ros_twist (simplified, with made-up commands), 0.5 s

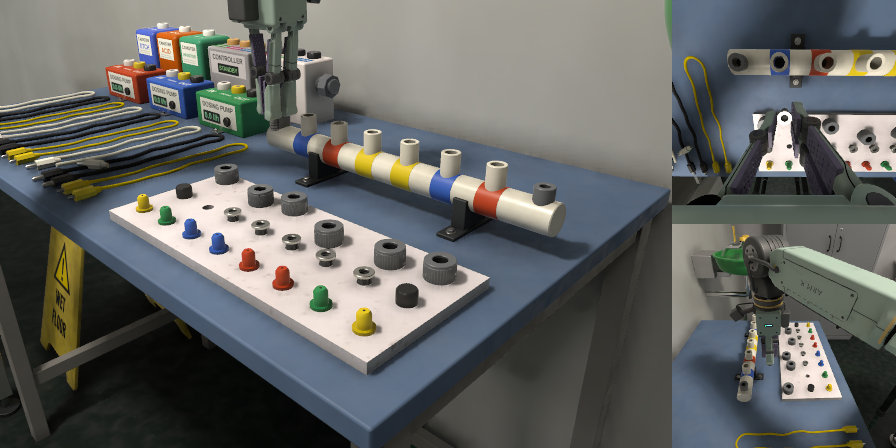R 710 4 915, -1 0 -100, 3 -100 0, 18. Base. Camera 252 -593 1099, 62 66 -43, 72 -69 -2

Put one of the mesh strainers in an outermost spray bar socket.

twist: {linear: {x: 0.107, y: 0.014, z: 0.015}, angular: {x: -0.01, y: 0.00, z: 0.00}}
gripper: {position: 0.015}
cmd_vel: {linear: {x: 0.000, y: 0.000}, angular: {z: 0.000}}
